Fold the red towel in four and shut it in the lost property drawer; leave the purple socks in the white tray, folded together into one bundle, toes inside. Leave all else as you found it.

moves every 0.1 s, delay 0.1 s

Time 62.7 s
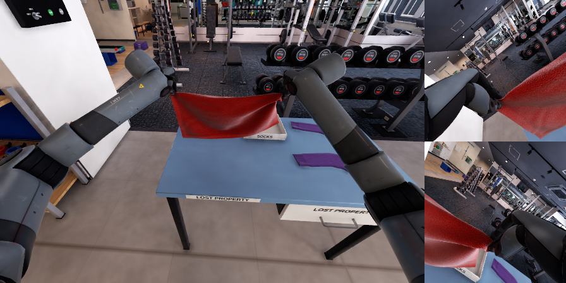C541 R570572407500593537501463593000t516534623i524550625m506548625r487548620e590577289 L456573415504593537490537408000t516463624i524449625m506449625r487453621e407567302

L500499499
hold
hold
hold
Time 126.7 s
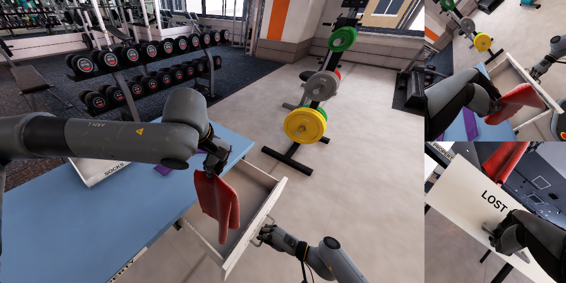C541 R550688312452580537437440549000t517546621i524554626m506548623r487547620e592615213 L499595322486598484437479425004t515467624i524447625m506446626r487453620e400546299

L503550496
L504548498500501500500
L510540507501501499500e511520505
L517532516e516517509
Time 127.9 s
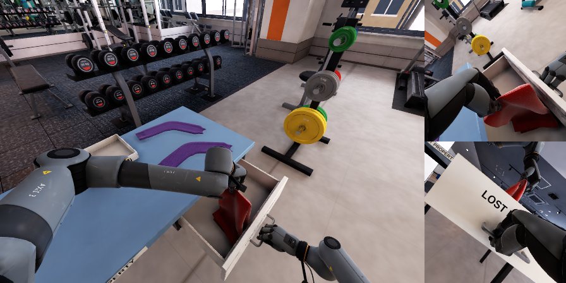C541 R550688312452580537437440549000t517546621i524554626m506548623r487547620e593615213 L520641341494600492434490426004t515466624i524447625m506445627r487453620e422576307

L521532524505500495500e522521498
L521534524505499495500e524521497
L521533524506499495500e525522495
L520534522506500495500
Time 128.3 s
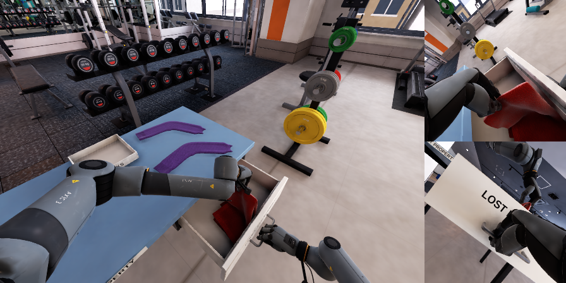C541 R550688312452580537437440549000t517546621i524554626m506548623r487547620e593615213 L530655352500600500433500425004t515466624i524446625m506445627r487453621e433585306

L519533522506500495500i498523489
L517531520506499495500
L516529519506499494500
L515528518506499494500m500517491
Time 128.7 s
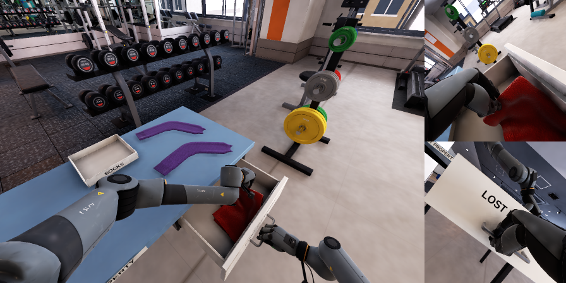C541 R550688312452580537437440549000t517546621i524554626m506548623r487547620e593615213 L538670361507599508434510426004t515466624i524446625m506445627r487453620e445595301

Rt505526486i498473488r500499500 L514528517505499495500t507461481
L512526515505500495500
L507516509m500518491
hold
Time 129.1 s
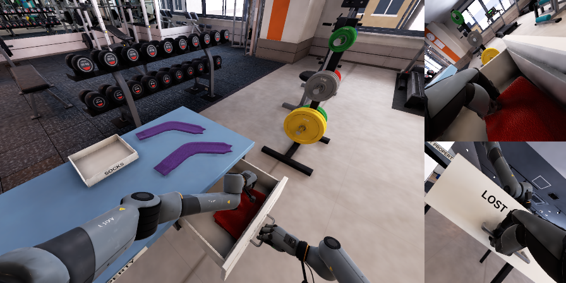C541 R550688312452580537437440549000t518546621i524555626m506548623r487547621e593615213 L544681367514598514434520427004t515465624i524445626m506444628r487453621e458602294

hold
L499500501501499500500
L500500501
hold
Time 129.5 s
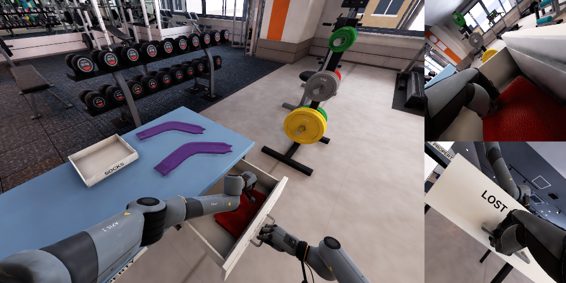C541 R550688312452580537437440549000t518546621i524555626m506547623r487547621e593615213 L544681368514598515435521427004t515465624i524445626m506444628r487453621e458602293

hold
hold
R500500500500500500500
hold
Rt505527485m500492496r500496498
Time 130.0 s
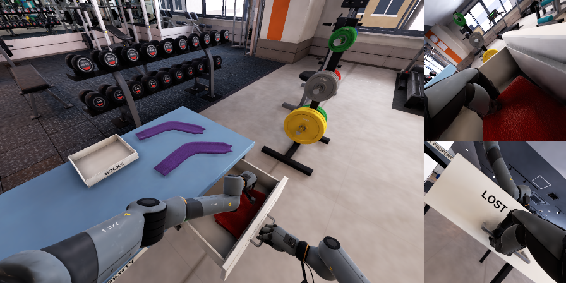C541 R550688313452580536437440549000t518545621i524554626m506547623r488546620e593615213 L544681368514598516435521427004t515465624i524445626m506444628r487453621e458602293

hold
R500500500500500500500
hold
Rr500499500
Rt505527484i498475488
R500500500t504526483i498476488m500493496
Rt504526484r500499499
Rt504525484i498477489
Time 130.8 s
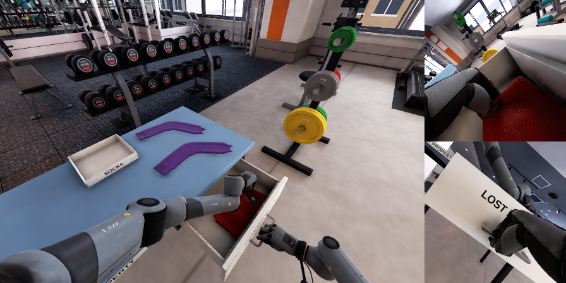C541 R549688313452580536437440550000t517545621i524552625m506547623r488545620e592615213 L544681368514598516435521427004t515465624i524445626m506444628r487453621e458602293

Rt503525485i498478489m500494496r500498499
Rt502519488i499483492m500495497r500499499 Lt507462482
Rt500505496i500496499m500499500r500499500 L500499500t505472488i499516493m500511493r499494501
Rt498496499i500505502m500502502r500501500 L500498501t502496497i501495499m500492498r499486501
Rt499496499i500505501m500504501r500502500 L500497501t502515500i502483500m500485498r498476502
Rt499496500i501507502m500504501r500503500 L501497501t502518500i502481499m500483497r498478500
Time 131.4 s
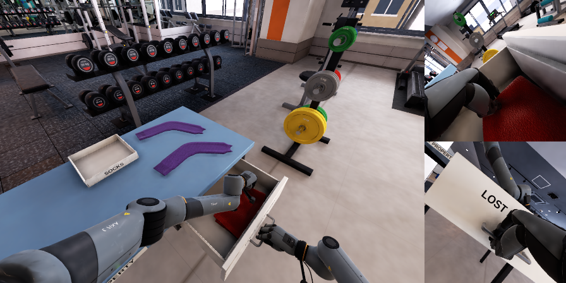C541 R549688313452580536437440549000t517542619i524555626m506548624r488545619e592615213 L544681368514598516435521427013t516467623i525438625m506437626r486439622e457602294

Rt499496500i500504501m500505501r500503501 L501497500t502519500i502483498m500486498
Rt499493501i501507500m500507501r499507501 L501496500t500508500i501493499m500494499
Rt499486502i501507498m500514501r499513501 L499491499t500501500i500499500
Rt500481503i501514498m500518501r498517501 L498484498
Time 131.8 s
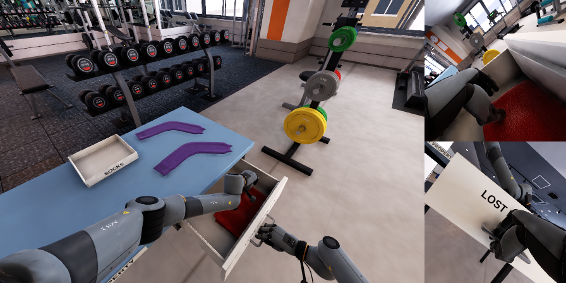C541 R549688313452580536437440549009t516533620i525561627m506557625r487553620e592615213 L544678368514598516435521427043t517483623i526424624m506424624r485425621e456601295

Rt500479503i502517498m500519500r498519501 L495469495
Rt501486502i501514499m500516500r498518501 L492455491
Rt501495501m500518500r499511500 L490448489e462478518
Rm500517501r499506500 L489448489e466475516
